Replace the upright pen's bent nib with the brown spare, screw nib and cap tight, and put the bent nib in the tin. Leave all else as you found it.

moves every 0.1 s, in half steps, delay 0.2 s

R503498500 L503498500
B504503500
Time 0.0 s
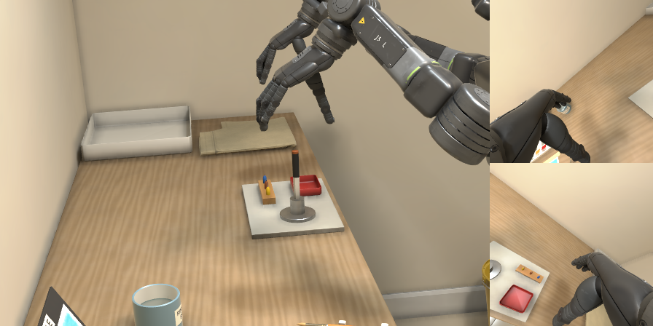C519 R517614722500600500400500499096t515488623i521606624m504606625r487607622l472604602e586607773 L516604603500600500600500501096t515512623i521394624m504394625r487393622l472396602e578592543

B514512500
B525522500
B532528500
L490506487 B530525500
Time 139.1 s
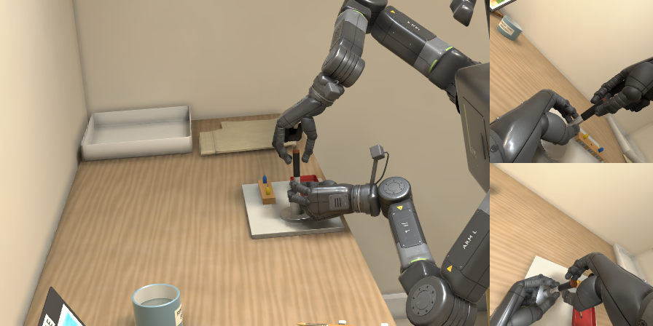C519 R518645669500600500400500506020t515529624i524564626m507565625r490540566l479539559e566580742 L518662668444509583583500556006t515465624i524444626m506443625r490457556l478458551e575686570

Rt500504500i500494500m500495500
R500498497t500504500i500494500m500495500
Rt500504500i500498499m500495500
Rt500501500i500498499m500499500
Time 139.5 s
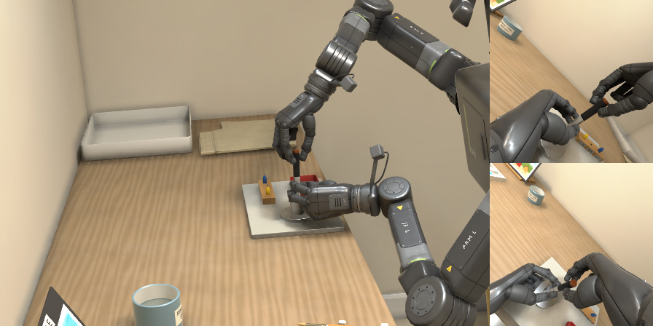C519 R518645670499600500405499468010t515534624i524559626m507560625r490540566l479539559e571585751 L518662668444509583583500556006t515465624i524444626m506443625r490457556l478458551e575686570

Rt501505498i499496499m500499499r500500499
Rt501510497i499494499m499497498r500500497l500501498
R503498500500504500500t501509497l501500497
R503498497501540498500t501509497i499494498m500496498r500500497l501501497e481488476
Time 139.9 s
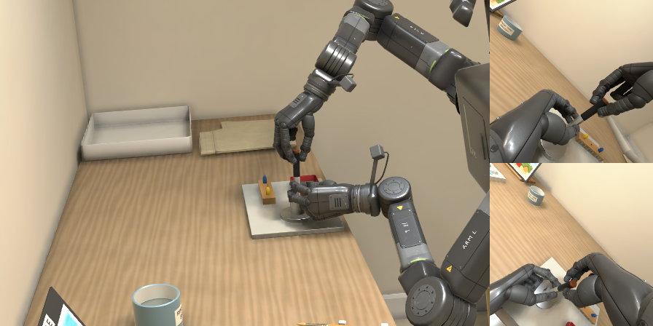C519 R518645670500600500405499468008t515534625i524557626m507558626r490540566l479539559e571585751 L518662668444509583583500556006t515465624i524444626m506443625r490457556l478458551e575686570

R503498497501582498500r500500497l501501498
R502498494500612500500l500500498
R501498496502622501500t501510497m499495498r500500497l500500498e449448389
R501498496502624501500t501511497i498494498l500500498
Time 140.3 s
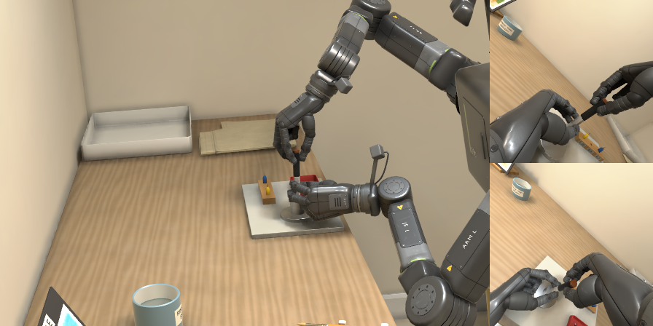C519 R518645670501600500400501491006t515535624i524555626m507558625r491540562l479540556e567583747 L518662668444509583583500556006t515465624i524444626m506443625r490457556l478458551e575686570

R500498497503624500500t501512497r499500497l500501498
R501498498501624498500m500495498l500501498e461484393
R501498498501624498500r500501498l500501498e470488401
R501498498500624500500e481486407
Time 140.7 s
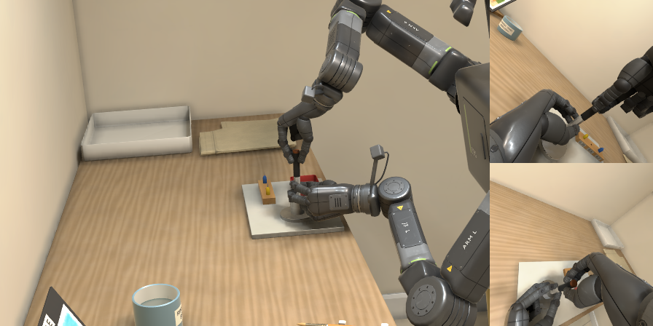C519 R518645669500600499423500564006t514535624i524555626m506558625r490540559l479540554e558576726 L518662668444509583583500556006t515465624i524444626m506443625r490457556l478458551e575686570

R501498498502622501500
R500498500500622500500t502511496i499493497r499501499l500501499e481510441
R500500500500622500500
R500498500500622500500
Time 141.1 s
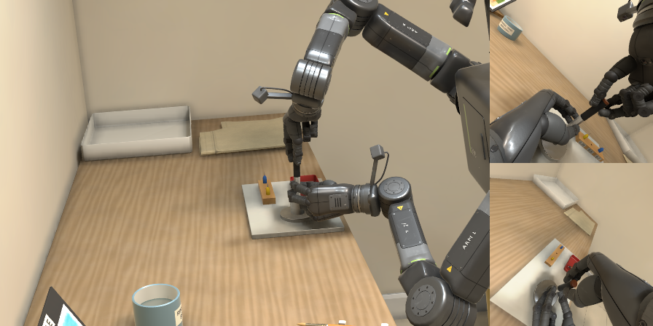C519 R518645669500600500494500600006t514536624i524556626m506558625r491541557l479541552e554574709 L518662668444509583583500556006t515465624i524444626m506444625r490457556l478458551e575686570

R502498501500622500500i498494498r500501499
R502498501500620500500e488522508
R502498501500616500500t502509498i498496499m500495498
R502498501500578500500t502503499i500498499m500498499
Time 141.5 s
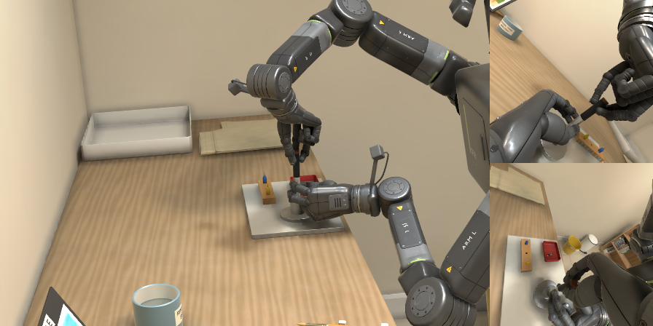C519 R517645669500600500567500574005t514536624i525555625m506558625r490542557l478542551e550578704 L518662668444509583583500556006t515465624i524444626m506444625r490457556l478458551e575686570

Rt502499500i501500500m500500499r500499500
R503498500499502502500t502499500i501502500m500501500
R501498498499488502500t501498500i500503500m500501500
R501498498500462500500t500498500i500503500m500502500
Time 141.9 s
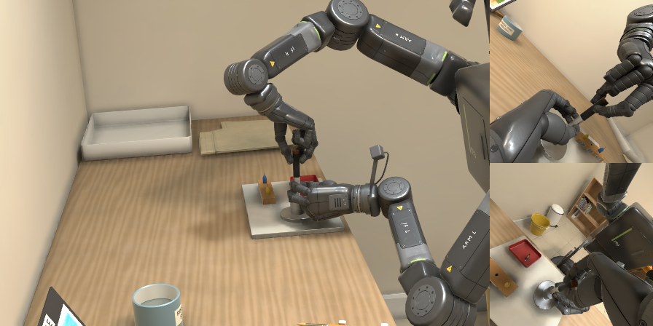C519 R517645670500600500596500529007t513535624i525554625m506559625r490542556l478542551e549581707 L518662668444509583583500556006t515465624i524444626m506443625r490457556l478458551e575686570

R503498497500434500500t500495500i500507500m500505500r500500501l500500501
R503498497500414500500t501496500i499507500m500505500r500499502l500498504e505486478
R504498498500408500500m500503500r500499506l500499503
R503498500502408501500r500499504l501498505 Lt502477491m501507497
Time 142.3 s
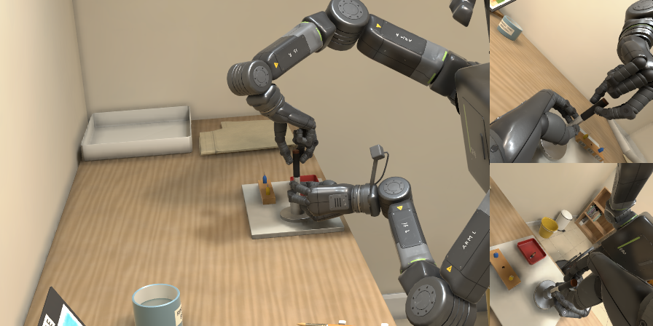C519 R517645669500600500588500548013t514532624i525559626m506562625r490541556l478542551e549580706 L518662668444509583583500556006t515465624i524444626m506444625r490457556l478458551e575686570

R503498500502412501500t501503500i500497500m500497500r500500507l501499506
R503496500500436500500t501505500i500495500m500495500r500500505
R503496500500464500500i500495500m500495500
R501498498500486500500t500504500i500494500m500494500
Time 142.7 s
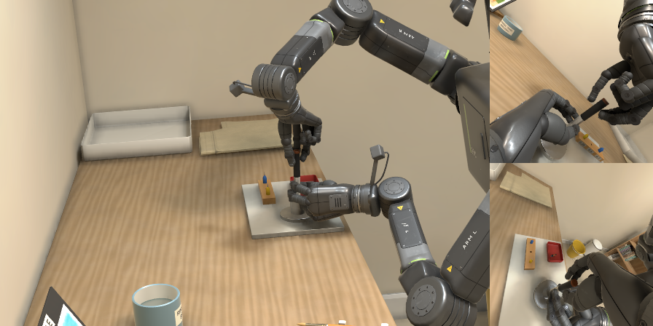C519 R518646669500600500546500589019t515530624i524564625m506565625r490540562l479540557e551577705 L518662668444509583583500556006t515465624i524444626m507443625r490457556l478458551e575686570

R501500498500492500500t500503500i500494500m500495500
R501498498500492500500t500501501i500494500m500499500
R503498500t500501499i499498499m500498499
R503498500500530500500t500506498i499498499m500497498r500500499l500500499e498502490
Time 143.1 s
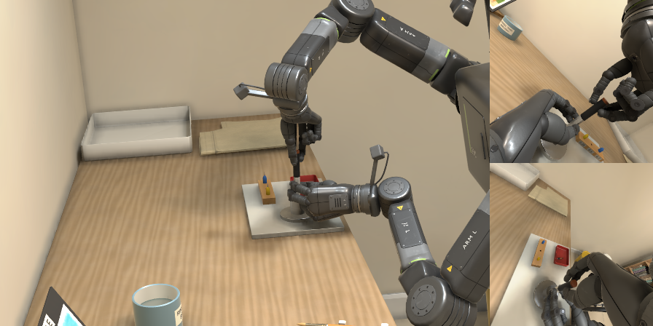C519 R518645669500600500529500596009t515534624i524557626m506559626r490540566l479539560e552576706 L518662668444509583583500556006t515465624i524444626m507443625r490457556l478458551e575686570

R503500500500570500500t501511496i499497498m499494497r500500497l500500497
R500498500500598500500t501508498m499495498l501500497
R500498500500606500500r500500497
R502498501500606500500r500500497l501501498e491518511 Lt503477491i497514494
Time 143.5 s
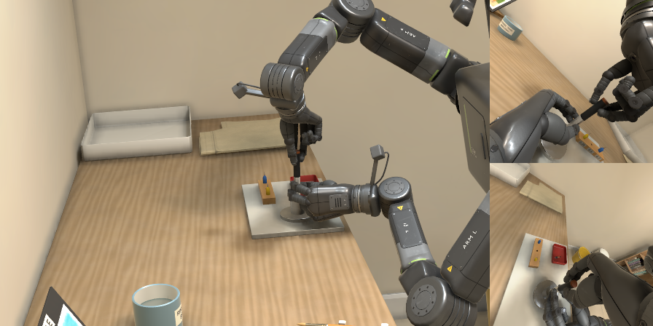C519 R518645669500600500544500590007t515535624i524556626m506559625r490540565l479540559e551576705 L518662668444509583583500556006t515465624i524444626m507443625r490457556l478458551e575686570

R502498501500602500500i499498499l500500498
R502498501500572500500t503507498m500494498r500500497l500500498
R503498500500534500500t504507498r500500497l500500498
hold
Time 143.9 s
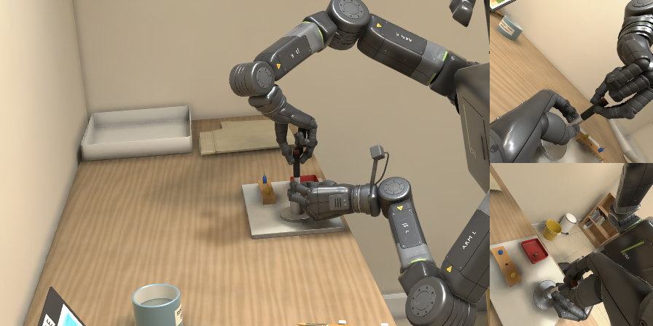C519 R517645669500600500591500541006t513536624i524554625m506559626r490540561l479540556e549580706 L518662668444509583583500556006t515465624i524444626m507443625r490457556l478458551e575686570

Rm500493497r500501498l500501498
R501498498500500500500t503508498l500501498
Rt503509497i499498499m500492496r500501498
Rt503510496i499497499l500501498
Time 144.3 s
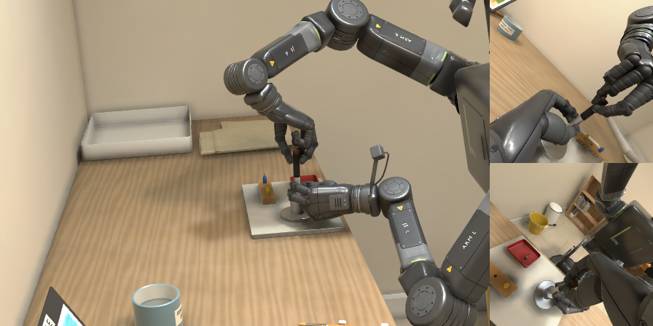C519 R517645669500600500596500527006t514536624i524554625m506559626r490540558l479540553e549581708 L518662668444509583583500556006t515465624i524444626m507443625r490457556l478458551e575686570

Rt501506498i499498499m500495498l500500499
Rt500501500i500499500m500499500r500500501l500500501
Rt500499500i500501500m500501500
Rt500498500i500502500m500502500
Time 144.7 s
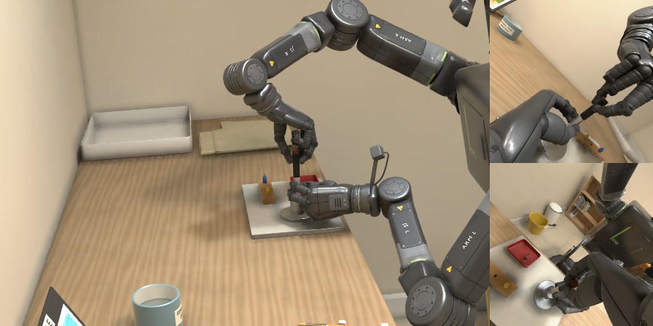C519 R517645669500600500596500527006t514536624i524554625m506559626r490541557l478541551e549581708 L518662668444509583583500556006t515465624i524444626m507443625r490457556l478458551e575686570

Rt500498500i500503500m500502500
Rt500497500i500503500m500503500
Rt501495500i500508500m500505499r500500502l500500502
Ri500509500
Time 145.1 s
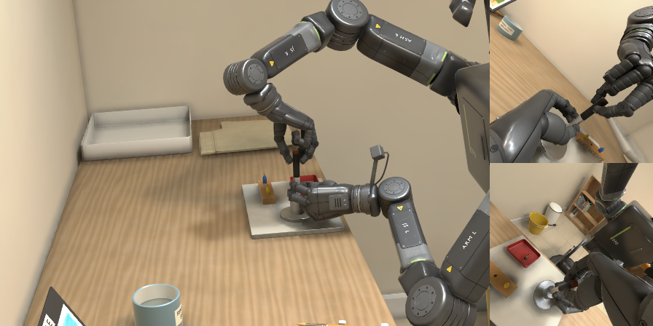C519 R517645669500600500596500527011t514533624i524557625m507562626r490541558l478541553e549581708 L518662668444509583583500556006t515465624i524444626m507443625r490457556l478458551e575686570

Rr500499506l501498503 Lt504478491m498508496
Ri500503500l501498503
R503496500t500495500i500505500m500504500l500500503 Lt502487496i498508497m499504498
R503494500t500489500i500509500m500510500r500500502l500500503 Lt500499500i500501500m501500500
